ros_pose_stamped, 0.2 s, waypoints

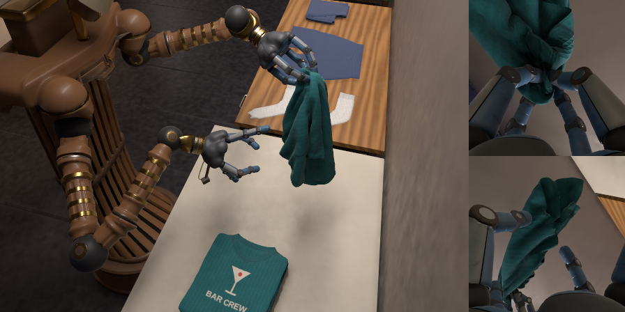R 699 -168 1182, 91 28 -32, -26 96 12, 70, tips 0 -44 179, 145 0 157, 0 45 179, -146 0 157. L 826 -52 1450, 88 -34 -35, 22 92 -34, 12, tips 0 11 178, 15 -2 177, 2 -21 178, -16 -1 178. Base. Camera 888 -1068 2131, -19 67 -72, 96 28 0
right_pose: {position: {x: 0.6992, y: -0.1677, z: 1.1821}, orientation: {x: -0.073, y: 0.808, z: 0.125, w: 0.571}}
right_gripper: {position: 0.0695}
right_thumb: {thumb_x: 0.0000, thumb_y: -0.0444, thumb_z: 0.1788}
right_index: {index_x: 0.1455, index_y: 0.0000, index_z: 0.1573}
right_middle: {middle_x: 0.0000, middle_y: 0.0447, middle_z: 0.1788}
right_ring: {ring_x: -0.1459, ring_y: 0.0000, ring_z: 0.1573}
left_pose: {position: {x: 0.8262, y: -0.0516, z: 1.4501}, orientation: {x: -0.001, y: 0.820, z: -0.205, w: 0.534}}
left_gripper: {position: 0.0119}
left_thumb: {thumb_x: 0.0000, thumb_y: 0.0110, thumb_z: 0.1779}
left_index: {index_x: 0.0147, index_y: -0.0023, index_z: 0.1774}
left_middle: {middle_x: 0.0017, middle_y: -0.0205, middle_z: 0.1775}
left_ring: {ring_x: -0.0161, ring_y: -0.0009, ring_z: 0.1784}
base: {forward: 0.0000, left: 0.0000, turn_left: 0.000}

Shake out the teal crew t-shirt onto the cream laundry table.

right_pose: {position: {x: 0.7111, y: -0.1461, z: 1.1908}, orientation: {x: -0.076, y: 0.789, z: 0.086, w: 0.603}}
right_gripper: {position: 0.0693}
right_thumb: {thumb_x: 0.0000, thumb_y: -0.0445, thumb_z: 0.1794}
right_index: {index_x: 0.1457, index_y: 0.0000, index_z: 0.1572}
right_middle: {middle_x: 0.0000, middle_y: 0.0450, middle_z: 0.1793}
right_ring: {ring_x: -0.1457, ring_y: 0.0000, ring_z: 0.1572}
left_pose: {position: {x: 0.8389, y: -0.0510, z: 1.4511}, orientation: {x: -0.001, y: 0.819, z: -0.206, w: 0.536}}
left_gripper: {position: 0.0000}
left_thumb: {thumb_x: 0.0000, thumb_y: -0.0132, thumb_z: 0.1613}
left_index: {index_x: -0.0199, index_y: 0.0002, index_z: 0.1527}
left_middle: {middle_x: -0.0003, middle_y: 0.0129, middle_z: 0.1547}
left_ring: {ring_x: 0.0199, ring_y: -0.0002, ring_z: 0.1517}
base: {forward: 0.0000, left: 0.0001, turn_left: 0.000}
